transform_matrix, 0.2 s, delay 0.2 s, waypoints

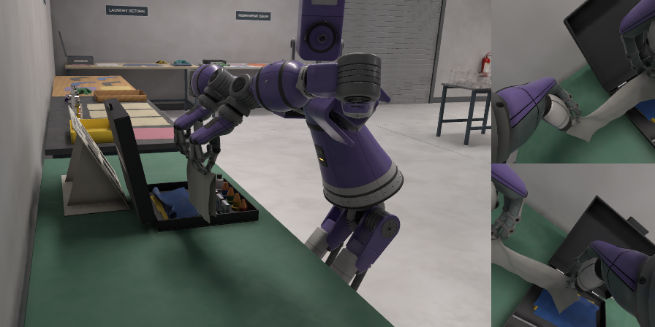R 485 26 206, 0 -1 -100, 100 0 0, 0, tips 15 37 125, 24 50 125, 4 48 125, -10 43 56. L 485 191 207, 0 0 -100, -100 0 0, 0, tips 16 -39 123, 24 -50 125, 5 -49 124, -10 -43 56. Base. Camera 805 1332 556, -34 -90 -27, -94 34 3
right matrix: -0.001 1.000 0.001 0.485 1.000 0.001 -0.005 0.026 -0.005 0.001 -1.000 0.206; gripper: 0.000; thumb: 0.015 0.037 0.125; index: 0.024 0.050 0.125; middle: 0.004 0.048 0.125; ring: -0.010 0.043 0.056
left matrix: -0.002 -1.000 -0.004 0.485 -1.000 0.002 -0.003 0.191 0.003 0.004 -1.000 0.207; gripper: 0.000; thumb: 0.016 -0.039 0.123; index: 0.024 -0.050 0.125; middle: 0.005 -0.049 0.124; ring: -0.010 -0.043 0.056
base: 0.000 0.000 0.000

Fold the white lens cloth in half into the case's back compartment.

right matrix: 0.006 1.000 0.002 0.486 1.000 -0.006 0.000 0.027 0.000 0.002 -1.000 0.207; thumb: 0.017 0.055 0.119; index: 0.022 0.044 0.122; middle: 0.005 0.040 0.121; ring: -0.010 0.042 0.057
left matrix: -0.002 -1.000 -0.005 0.485 -1.000 0.002 -0.003 0.192 0.003 0.005 -1.000 0.207; thumb: 0.017 -0.050 0.119; index: 0.022 -0.045 0.123; middle: 0.005 -0.043 0.121
base: -0.016 -0.066 0.000
